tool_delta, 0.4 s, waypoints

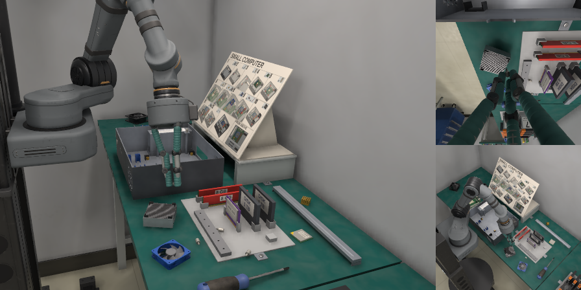R -85 396 791, 13 94 -32, 46 23 86, 11. Base. Camera 491, 2 35 94, 100 -5 0

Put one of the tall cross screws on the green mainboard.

R512588451518476524498 B500500500
